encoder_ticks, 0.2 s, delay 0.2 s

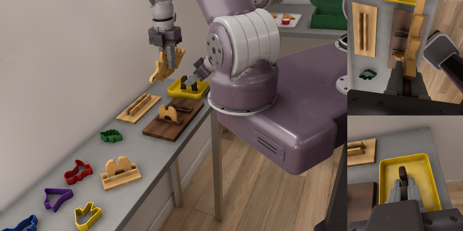R joints -7 69 32 50 -54 -26 31, 652 -36 52, 61 43 -67, 58 -82 0, 14. L joints -9 47 -3 95 0 40 131, 515 118 225, 1 0 -100, -84 -54 -1, 15. Torso joints 871. Base. Camera -337 531 630, 76 -36 -54, -49 -87 -10
1966,2839,2410,2617,1437,1757,2402,14,1946,2585,2012,3129,2046,2507,3544,15,871,0,0,2048

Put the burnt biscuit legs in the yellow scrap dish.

1966,2870,2400,2595,1440,1758,2400,11,1946,2586,2012,3126,2046,2509,3544,12,871,0,0,2048
